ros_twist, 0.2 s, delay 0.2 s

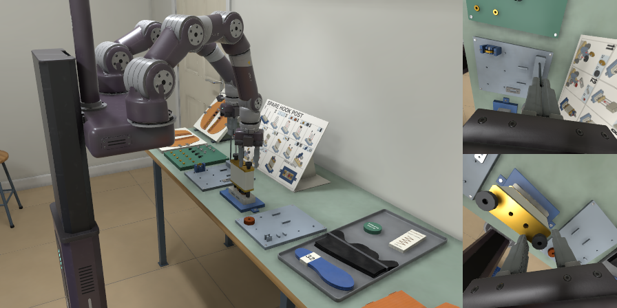R 444 -55 168, 0 0 -100, 80 -60 0, 42. L 557 280 168, -5 -2 -100, 100 0 -5, 4. Base. Camera -273 -1250 742, 44 82 -36, 88 -47 1

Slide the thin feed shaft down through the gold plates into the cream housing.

right_twist: {linear: {x: -0.001, y: -0.001, z: 0.056}, angular: {x: 0.00, y: 0.00, z: 0.05}}
right_gripper: {position: 0.042}
left_twist: {linear: {x: -0.085, y: -0.031, z: 0.084}, angular: {x: 0.03, y: -0.10, z: 0.00}}
left_gripper: {position: 0.000}
cmd_vel: {linear: {x: 0.000, y: 0.000}, angular: {z: 0.00}}
